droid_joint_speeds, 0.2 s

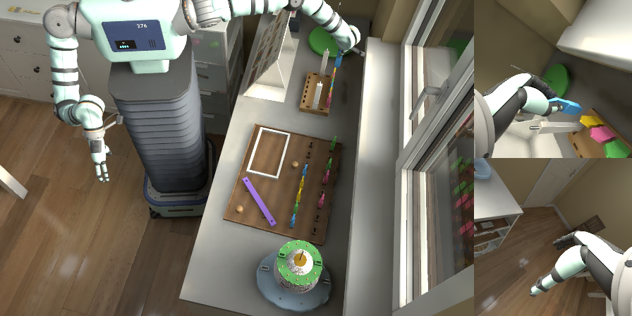R joints 33 14 -24 116 57 -135 87, 455 -100 293, 0 0 -100, 100 0 0, 81, tips 13 -10 103, 18 89 104, 3 90 105. L joints -43 89 -30 50 124 -65 122, -128 790 175, -6 -13 -99, 92 -38 -1, 2, tips 13 -32 105, 17 -47 106, 4 -47 105. Torso joints 368. Base. Camera 1124 334 1405, -52 -1 -85, 3 100 -3

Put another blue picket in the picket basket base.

[0.00, 0.00, 0.00, 0.00, 0.00, 0.00, 0.00, 0.00, 0.000, 0.000, 0.000, 0.000, 0.000, 0.000, 0.000, 0.000, 0.000, 0.17, -0.23, -0.13, 0.05, -0.16, 0.04, 0.36, 1.00, 0.000, 0.000, 0.000, 0.000, 0.000, 0.000, 0.000, 0.000, 0.000, 0.000, 0.000, 0.000, 0.00]
